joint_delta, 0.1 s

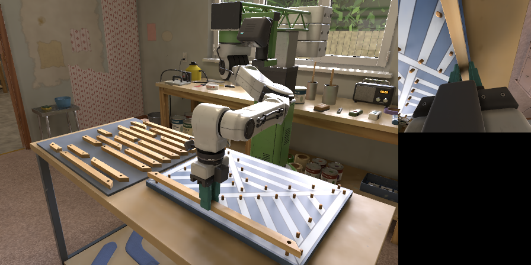R joints -62 79 78 57 -74 -94 -84, 861 317 54, 0 0 -100, 100 1 0, 21. Torso joints 350. Base. Camera 1324 698 468, -69 -63 -35, -67 74 0

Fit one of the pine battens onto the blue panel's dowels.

R500495501499504504501479 B500500500
